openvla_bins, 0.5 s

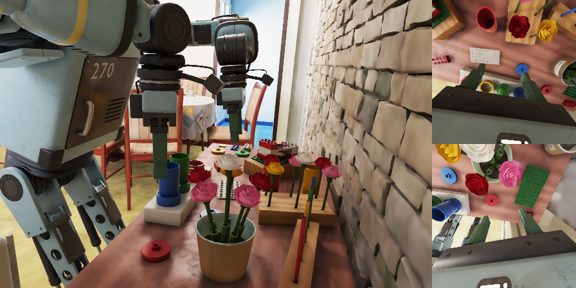R -92 32 512, -4 97 26, 15 26 -95, 64. L 53 -27 806, 7 96 26, -17 26 -95, 78. Base. Camera 381, 4 -96 -26

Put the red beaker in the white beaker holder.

128 128 128 128 128 128 149 202 123 167 130 116 144 182 128 128 128
